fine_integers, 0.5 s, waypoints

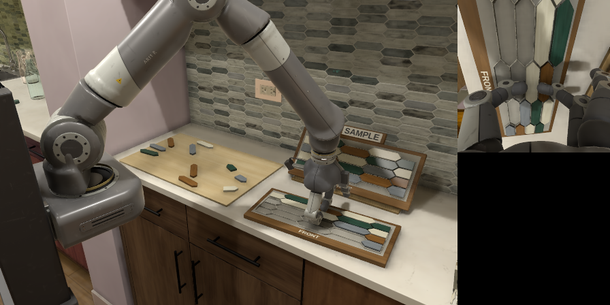R 575 -264 25, 11 3 -99, 95 29 12, 16, tips 0 -24 158, 30 111 167, 0 16 160, -30 110 168. Base. Camera -142 -779 620, 56 71 -43, 78 -63 -3
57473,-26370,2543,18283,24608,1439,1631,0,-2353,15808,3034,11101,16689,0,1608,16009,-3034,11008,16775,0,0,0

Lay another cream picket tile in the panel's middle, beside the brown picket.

57488,-26332,2552,18166,24693,1446,1692,0,-2453,15808,3034,11095,16599,0,1708,16011,-3034,11017,16767,5,1,11
